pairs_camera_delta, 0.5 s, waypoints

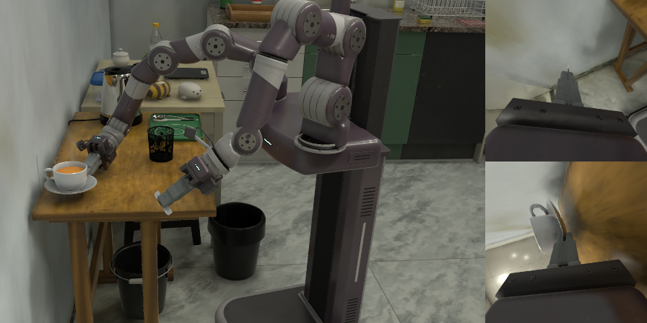R -453 36 1625, -28 65 -71, 5 75 66, 3. L -169 84 1248, -80 59 10, 24 17 95, 0. Base. Camera 1512, 4 -91 -41

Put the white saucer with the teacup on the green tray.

R: position x=+0 y=-6 z=-3 rotation rx=-0.3 ry=+0.0 rz=+0.1 grip=-3 | L: position x=+0 y=+0 z=+0 | base forward=+0 left=+0 turn_left=+0.0
